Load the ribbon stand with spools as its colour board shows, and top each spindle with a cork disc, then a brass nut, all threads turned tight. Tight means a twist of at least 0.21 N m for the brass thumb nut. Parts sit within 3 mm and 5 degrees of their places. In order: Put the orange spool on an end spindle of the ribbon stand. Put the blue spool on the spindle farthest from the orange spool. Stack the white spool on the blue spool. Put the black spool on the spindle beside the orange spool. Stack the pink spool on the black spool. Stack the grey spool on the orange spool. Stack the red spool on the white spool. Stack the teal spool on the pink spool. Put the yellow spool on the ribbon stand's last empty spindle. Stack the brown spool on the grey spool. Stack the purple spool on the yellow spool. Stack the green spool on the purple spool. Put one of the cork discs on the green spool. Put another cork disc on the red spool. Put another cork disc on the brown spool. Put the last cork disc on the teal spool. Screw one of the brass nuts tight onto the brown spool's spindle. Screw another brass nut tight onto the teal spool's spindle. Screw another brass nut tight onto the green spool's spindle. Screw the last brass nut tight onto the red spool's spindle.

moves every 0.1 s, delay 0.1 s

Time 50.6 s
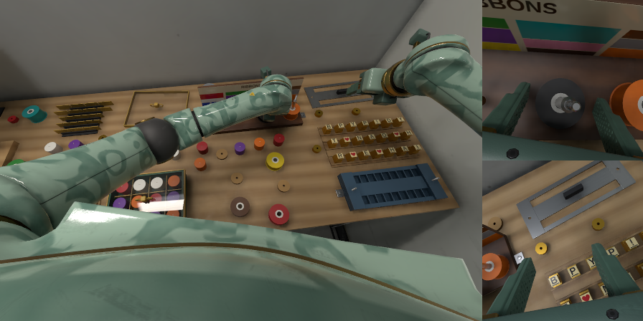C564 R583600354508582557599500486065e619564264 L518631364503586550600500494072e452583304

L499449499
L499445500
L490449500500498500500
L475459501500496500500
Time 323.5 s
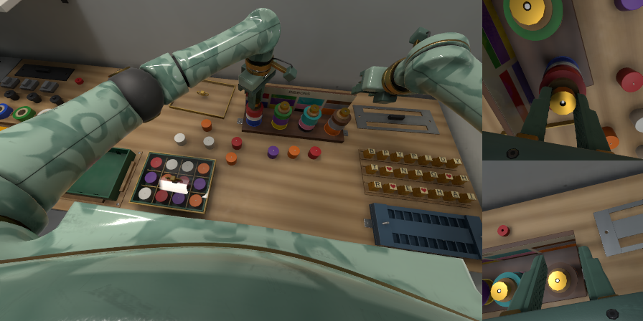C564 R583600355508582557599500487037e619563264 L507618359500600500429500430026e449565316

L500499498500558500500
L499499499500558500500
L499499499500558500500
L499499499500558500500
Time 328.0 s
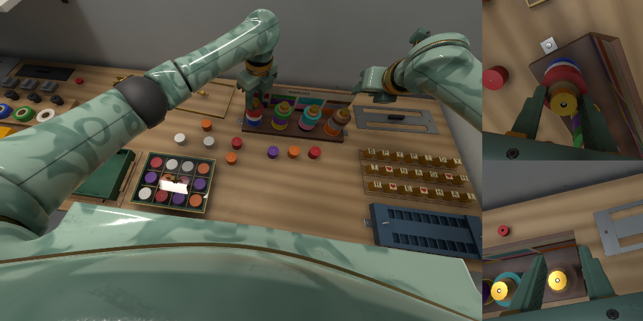C564 R583600355508582557599500487037e619563265 L507618359500600500559500581038e450568314

L500499500500443500500
L500500499500443500500
L500500499500443500500
L499499500500443500500
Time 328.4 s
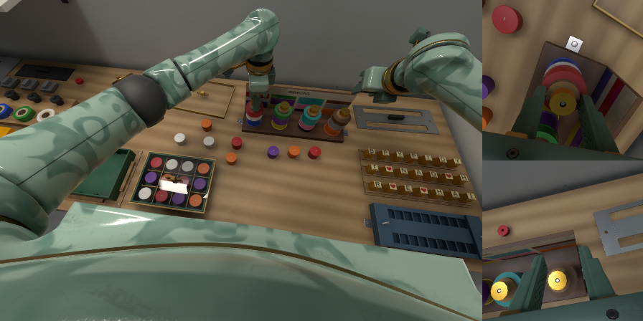C564 R583600355508582557599500487037e619563265 L507618359500600500477500597038e450567315

L499499500499442500500
L500500499499442500500
L500500499500442500500
L500499500500443500500
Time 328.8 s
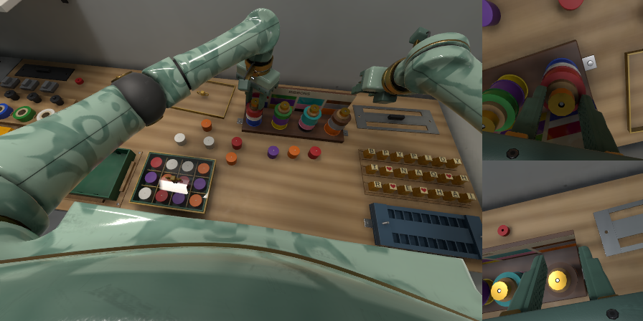C564 R583600355508582557599500487037e619563265 L507618359500600500411500545038e450566315

L500499500500443500500
L500499499500442500500
L500499499500443500500
L499499500500443500500
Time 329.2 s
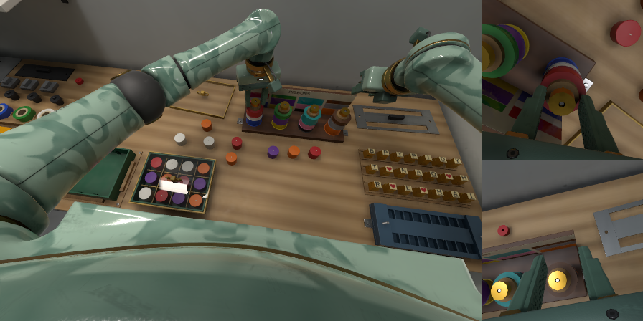C564 R583600355508582557599500487037e619563265 L507618359500600500408500461038e449566316

L499500500500442500500
L500500499500455500500
L500500499500479500500
L500499500500495499500
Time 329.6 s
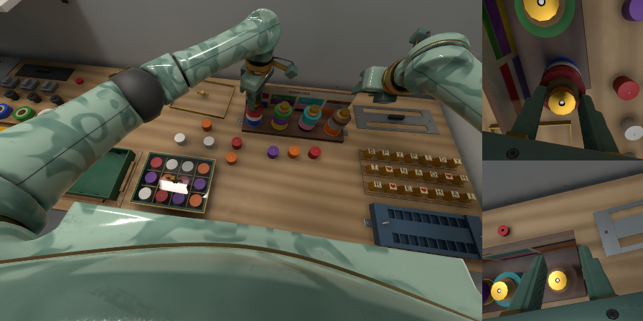C564 R583600355508582557599500487037e619563265 L507618359499600500456500410038e449565316

hold
hold
L500500499500500500483
hold
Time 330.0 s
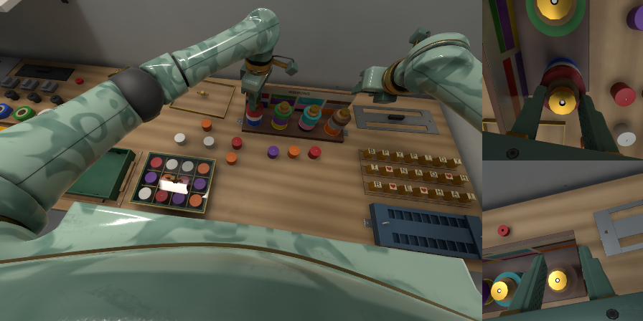C564 R583600355508582557599500487037e619563265 L507618359500600500457500410033e449565316

hold
hold
L500500499500513500500
L500500499500536500490
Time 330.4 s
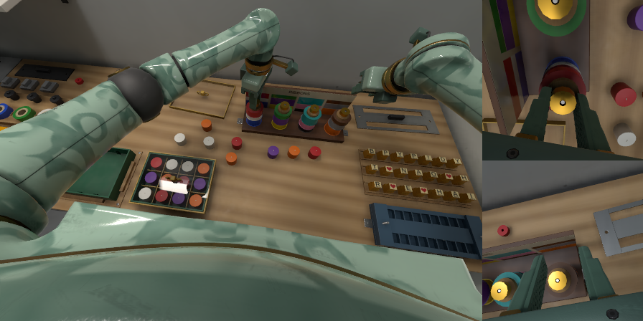C564 R583600355508582557599500487037e619563265 L507618359500600500451500413027e449565316

L500500499500552500500
L500500498501557500500
L500500498501558500500
L499500499500558500500
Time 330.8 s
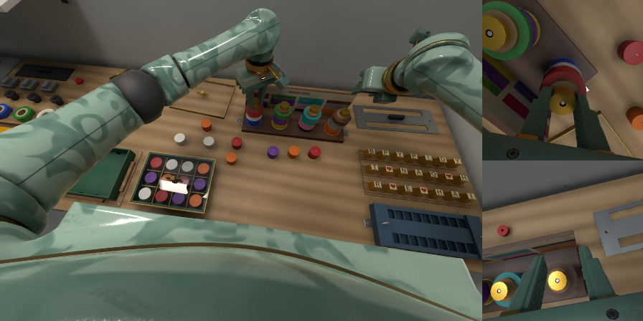C564 R583600355508582557599500487037e619563264 L507618359500600500406500466026e449566315

L499500499500558500500
L499500499500558500500
L499500499500558500500
L499500499500557500500
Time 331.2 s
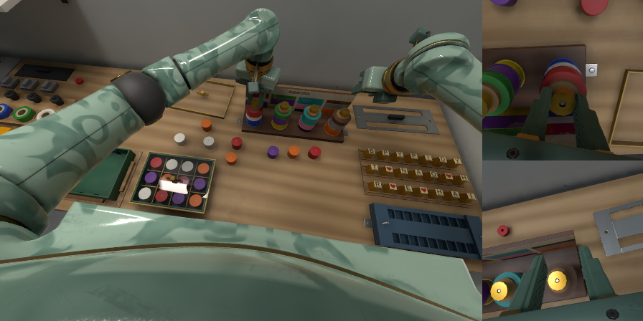C564 R583600355508582557599500487037e619563265 L507618359500600500420500559026e449567315

L499500499501557500500
L499500499501557500500
L499500499500558500500
L499500499500558501500
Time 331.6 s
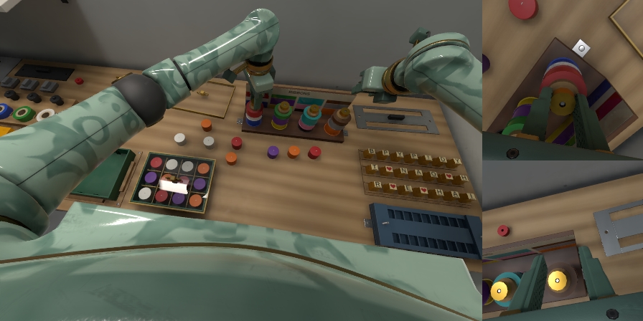C564 R583600355508582557599500487037e619563264 L507618359501600500482500598026e449567315

L500500499500557501500
L500500499501557500500
L499500499501557500500
L499500499500557500500
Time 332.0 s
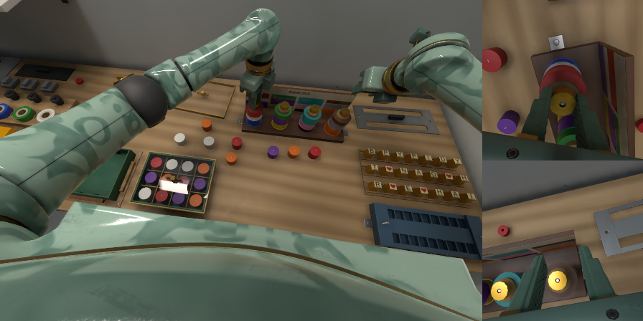C564 R583600355508582557599500487037e619563264 L507618359500600500563500577026e450567314

L499500499500558500500
L499500499501558500500
L499500499501557500500
L499500498500557500500
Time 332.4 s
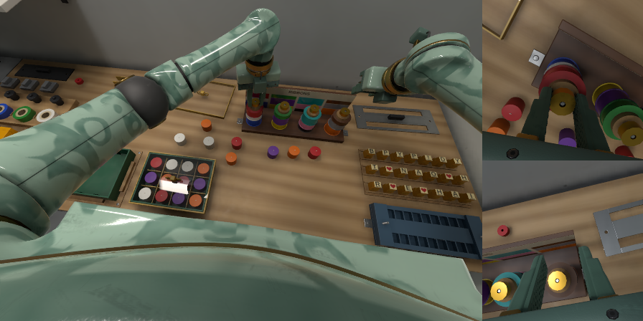C564 R583600355508582557599500487037e619563264 L507618359500600500600500491026e450568314

L499500498500558500500
L499500499500557500500
L499500499500558500500
L499500499500557500500
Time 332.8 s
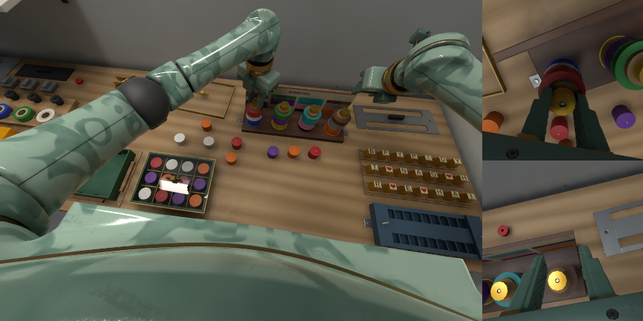C564 R583600355508582557599500487037e619563265 L507618359500600500558500418026e451568314

L499500499500545500500
L499500499500522500500
hold
hold
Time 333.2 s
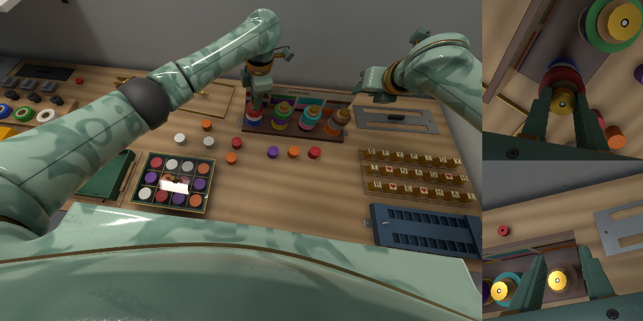C564 R583600355508582557599500487037e619563265 L507618359500600500521500402026e451568314

L499500499500500500512
hold
hold
hold
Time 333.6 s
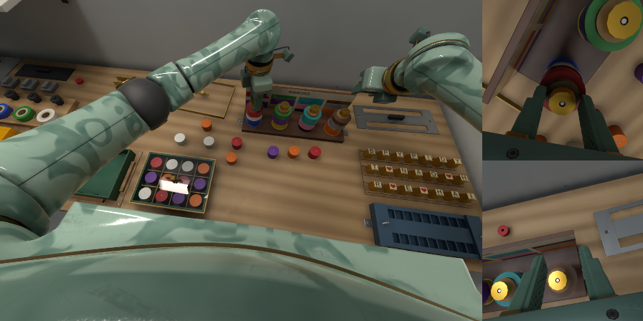C564 R583600355508582557599500487037e619563265 L507619359500600500520500402038e451568314

L499499500500495500500
L499499500500476500500
L500499499500455500500
L500499499500445500500
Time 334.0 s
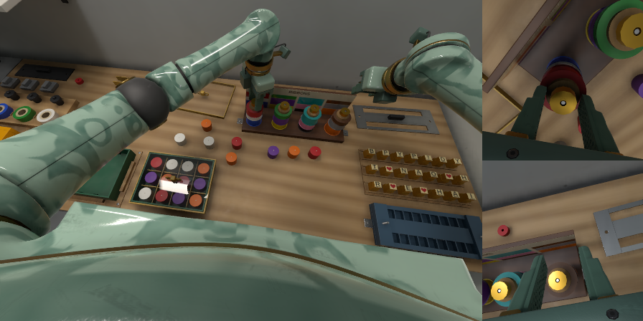C564 R583600355508582557599500487037e619563265 L507619359500600500544500410038e451568314

L500499500500443500500
L500500500500443500500
L500500499500443500500
L500499499500443500500
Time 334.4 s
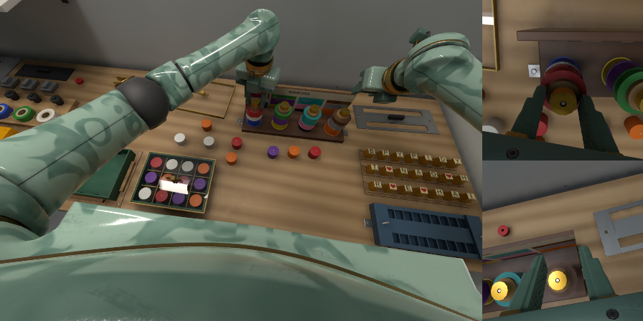C564 R583600355508582557599500487037e619563265 L507619359500600500599500485038e450568314

L500499500500442500500
L500500500500443500500
L500500499500443500500
L500499499500443500500
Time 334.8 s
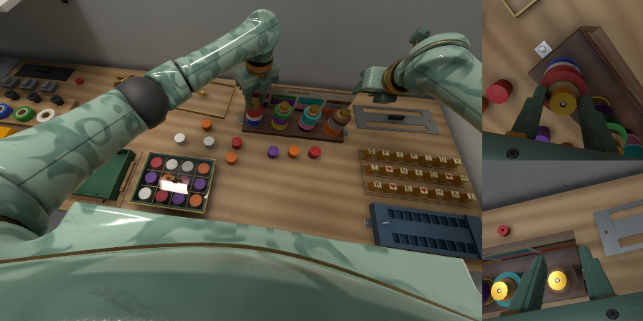C564 R583600355508582557599500487037e619563265 L507619359500600500576500565038e450568314

L499499500500443500500
L499499500499442500500
L500499500499443500500
L500500499500443500500
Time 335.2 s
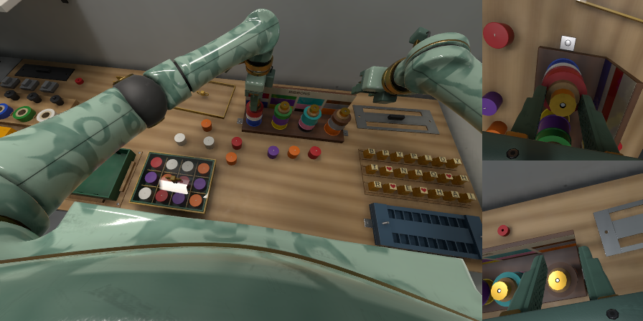C564 R583600355508582557599500487037e619563265 L507618359500600500510500600038e450568315

L500500499500443500500
L500500499500443500500
L500499500500443500500
L500499500500443500500
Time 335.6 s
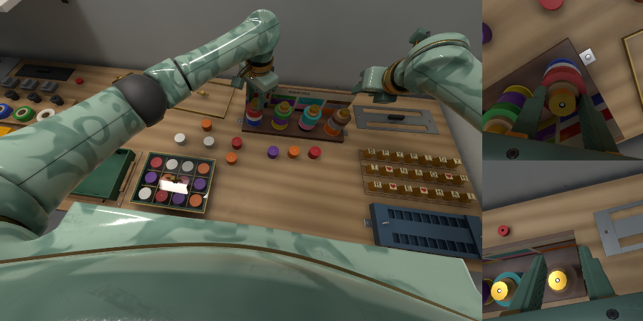C564 R583600355508582557599500487037e619563265 L507619359500600500424500565038e450567315

L500499499500447500500
L500500499500467500500
L499500499500488499500
hold
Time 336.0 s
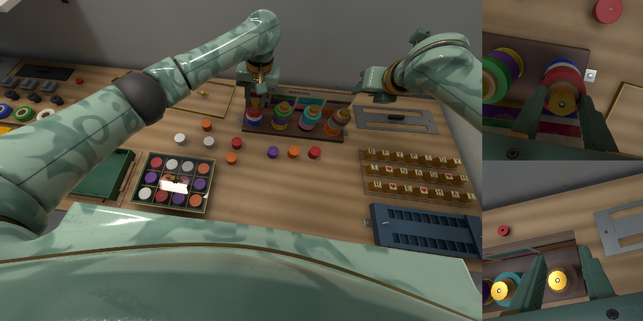C564 R583600355508582557599500487037e619563265 L507619359500600500402500519038e449567315

L500499500
hold
hold
L499500499500500500483
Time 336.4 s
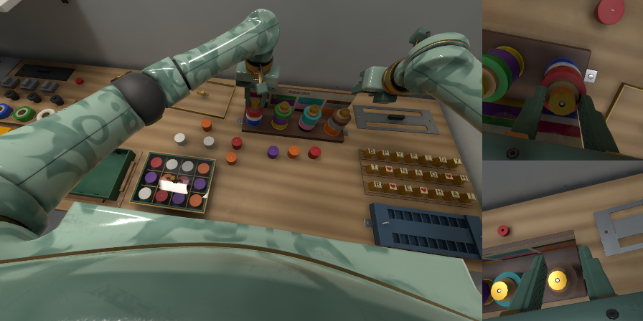C564 R583600355508582557599500487037e619563265 L507618359500600500402500519038e449567315

hold
L499500500
hold
L499500500500504501500
L499500500500522501490
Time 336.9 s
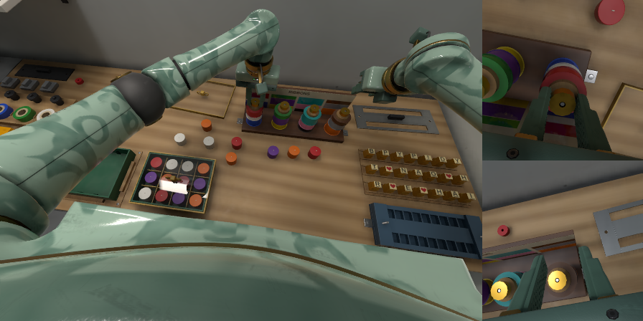C564 R583600355508582557599500487037e619563265 L507618359501600500402500519027e449567315

L499500500500541500500
L499500500500550500500
L499500500500552500500
L499500500501553500500
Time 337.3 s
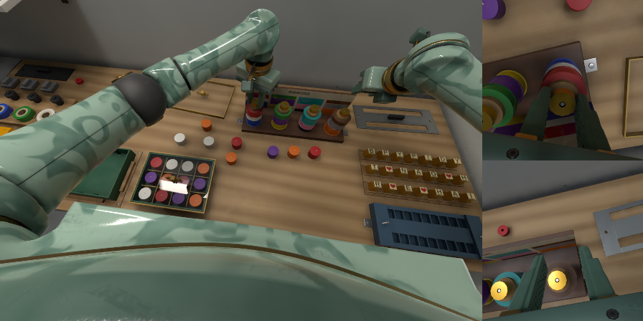C564 R583600355508582557599500487037e619563265 L507618359500600500430500572027e450567315

L500500500501553500500
L500500499500552500500
L500500499500552500500
L500500499501552500500
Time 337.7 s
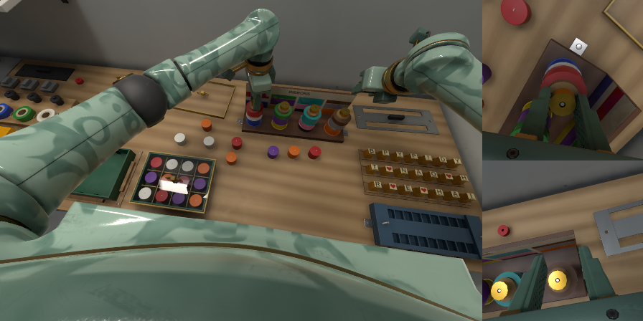C564 R583600355508582557599500487037e619563265 L507619359500600500502500600027e450567315

L500500499501553500500
L500500499500553500500
L500500499500552500500
L499500499500552500500
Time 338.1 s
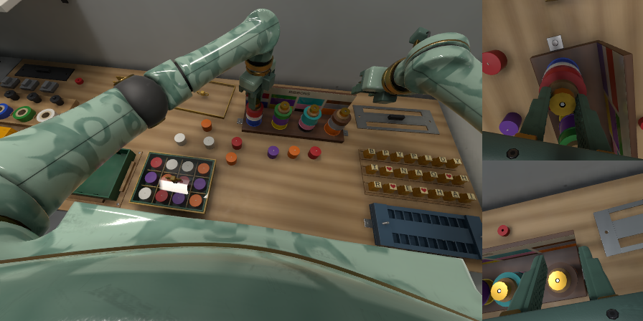C564 R583600355508582557599500487037e619563265 L507619359500600500565500576027e450568314

L499500499500553500500
L499500498501553500500
L499499499501552500490
L499499499500552500500
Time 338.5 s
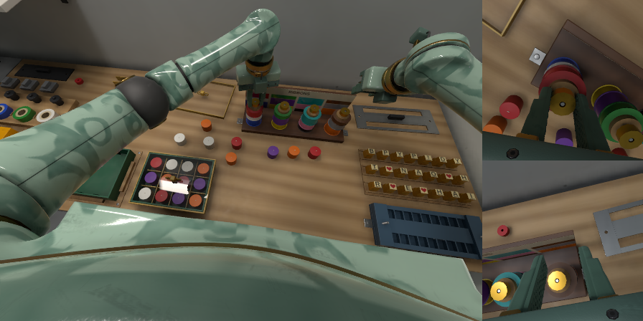C564 R583600355508582557599500487037e619563264 L507619359500600500600500498026e450568314

L499499499500549500500
L499499499500532500500
L499499500500513500490
L499500500500502500490
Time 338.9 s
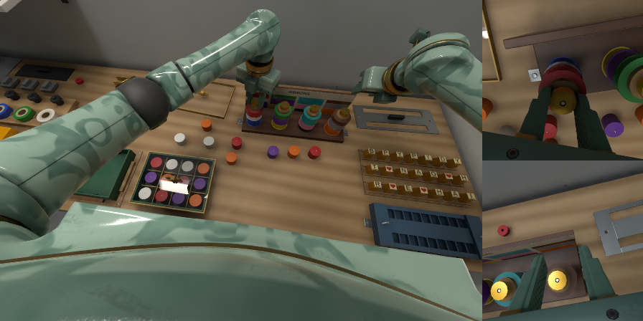C564 R583600355508582557599500487037e619563265 L507619359500600500584500446028e451568314

L499500500500500500490
hold
hold
L499500500500521500500
L499500500500543500500
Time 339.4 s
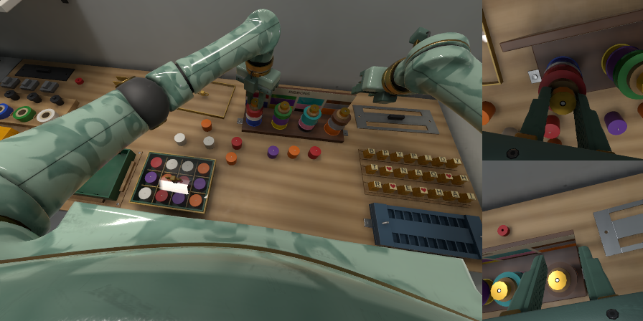C564 R583600355508582557599500487037e619563265 L507619359500600500576500435028e451568314

L499499500501551500500
L500499499500548499500
L500499499500530500490
L500500499500511500490
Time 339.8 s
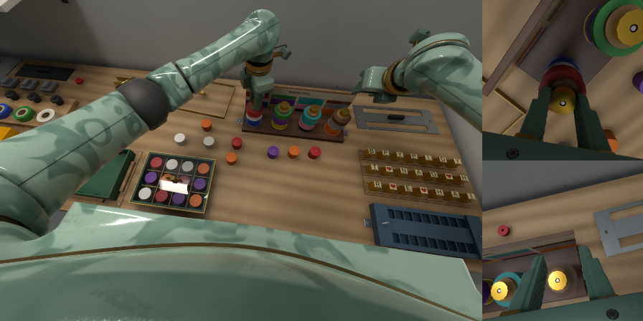C564 R583600355508582557599500487037e619563265 L507619359500600500523500403028e451569314

L500500500500503500490
L500500500500501500490
hold
hold
R498497490 L500499499500500500530
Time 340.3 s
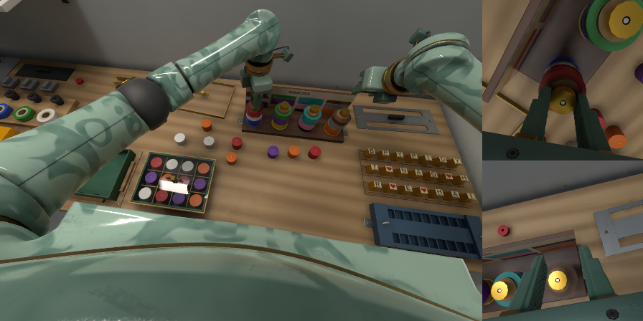C564 R583600355508582557599500487037e619563265 L507619359500600500521500402027e451569314

R497495479 L500498499
R496491465 L500490499
R494488454 L498481498
R493487449 L489474491
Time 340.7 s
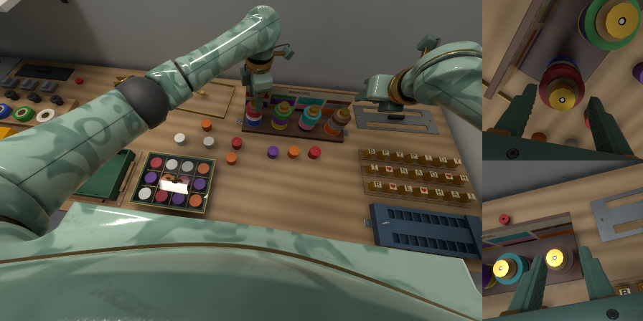C564 R581597344508582557599500487037e623561259 L507616358500600500521500402057e450568314

R492487450 L479472483
R493490460 L469478475
R496493472 L462485470
R498496486 L460489467
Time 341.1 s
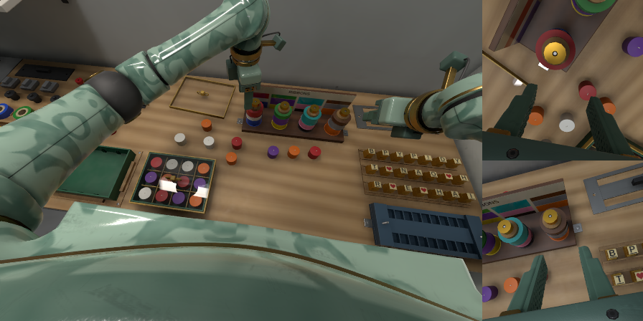C564 R578592324508581558599500487037e630554247 L495605349500600501521501402057e432567316

L460489467
L460489468
L462490469
L470492475
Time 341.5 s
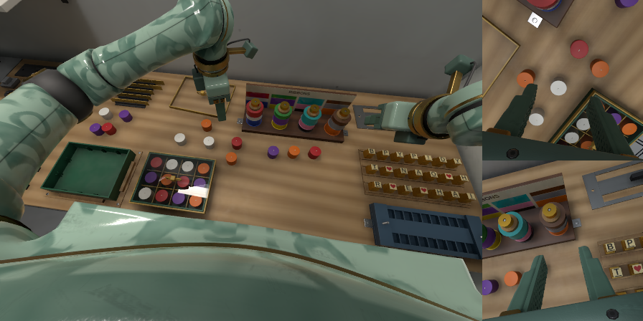C564 R578592323507582557599500487037e630553246 L478600335501600501521501402057e411563313

L480495483
L490498491
hold
hold
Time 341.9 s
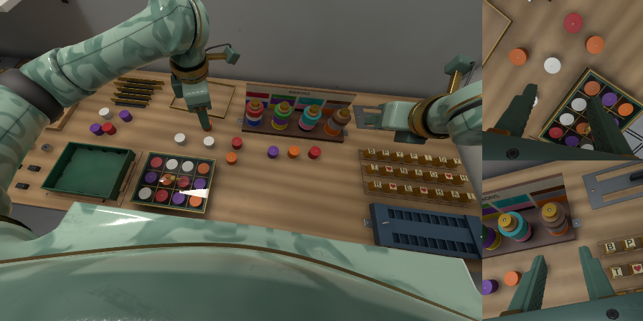C564 R578592323507582557599500487037e630553246 L473599331500600501521500402057e405562311

hold
hold
hold
hold
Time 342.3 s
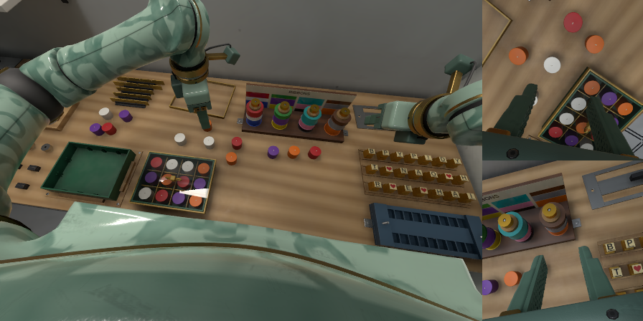C564 R578592323508582557599500487037e630553246 L473599331500600500521500402057e405562311

hold
hold
hold
hold
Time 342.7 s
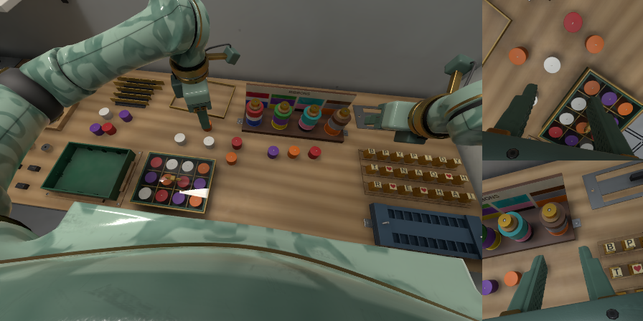C564 R578592323507582557599500487037e630553246 L473599331500600500521500402057e405562311

hold
L500499499
done
